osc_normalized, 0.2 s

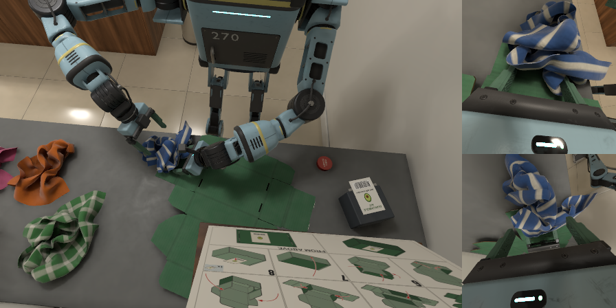R 436 -254 101, 11 45 -88, -97 25 1, 104. L 471 -164 18, -17 -67 -73, -97 25 0, 84. Base. Camera 858 28 896, -44 -2 -90, -10 99 3

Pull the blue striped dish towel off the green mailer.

[-0.007, 0.003, -0.245, -0.027, 0.005, 0.002, -0.89, 0.000, 0.000, -0.002, 0.005, -0.003, -0.002, -0.52, 0.000, 0.000, 0.000]
